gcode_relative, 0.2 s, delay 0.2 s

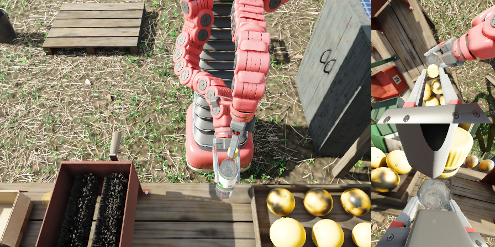R 737 -60 109, 85 4 -53, 11 -99 10, 60. L 701 -51 239, 20 -7 -98, -91 36 -22, 30. Camera 1175 -175 1008, -60 -3 -80, -1 100 -2

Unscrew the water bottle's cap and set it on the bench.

T1 G91 G1 X0.0 Y0.1 Z0.0 A-0.2 B-0.2 C-0.3 S55.0
T2 G91 G1 X-0.5 Y-0.2 Z0.2 A-4.2 B2.6 C22.6 S0.5
